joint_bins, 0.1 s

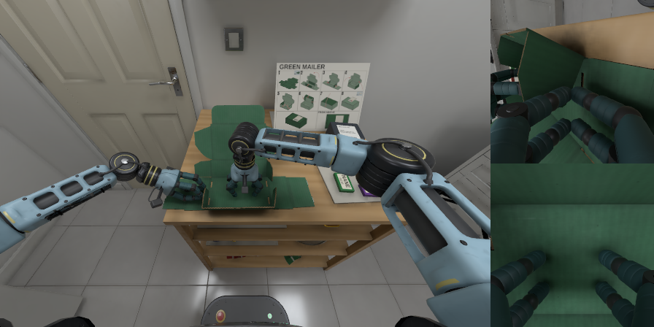R joints 84 15 -92 87 -95 86 161, 460 3 17, 0 0 -100, -2 100 0, 50, tips 19 -33 131, 19 33 131, -19 32 131, -19 -32 131. L joints 48 68 -64 105 -54 56 105, 438 150 36, 1 -82 -57, -1 57 -82, 0, tips 19 5 131, 19 -8 130, -19 -8 130, -19 6 130. Torso joints 662. Base. Head 0 47. Camera 131 2 502, 68 0 -73, 0 -100 0

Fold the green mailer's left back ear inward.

128 128 128 128 128 128 128 108 128 128 128 128 128 128 128 128 128 128 128 128 131 125 130 118 128 133 121 0 128 128 128 128 128 128 128 128 128 128 128 128 128 128 128 128 128 128
